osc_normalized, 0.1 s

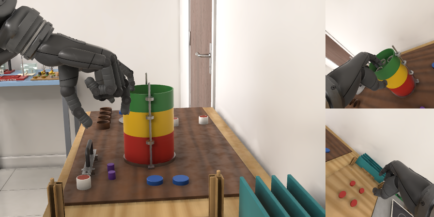R 522 -303 301, 25 4 -97, 95 17 26, 28, tips 15 17 124, 15 77 126, 7 44 74, -10 40 66, -22 39 59. L 535 246 221, 40 15 -90, -83 -36 -43, 50, tips 15 -14 124, 23 -79 126, 7 -79 126, -10 -40 66, -21 -39 60. Base. Camera 561 -924 456, 8 97 -24, 100 -8 -2

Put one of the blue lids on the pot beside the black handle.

[-0.001, 0.002, 0.001, 0.000, 0.000, 0.000, 0.41, 0.000, 0.000, 0.000, 0.000, 0.000, 0.000, 0.000, 0.000, 0.000, 0.000, 0.000, 0.000, 0.000, 0.000, 0.000, -0.069, -0.081, 0.057, -0.015, 0.031, 0.015, -0.03, 0.000, 0.000, 0.000, 0.000, 0.000, 0.000, 0.000, 0.000, 0.000, 0.000, 0.000, 0.000, 0.000, 0.000, 0.000, 0.000, 0.000, 0.000]
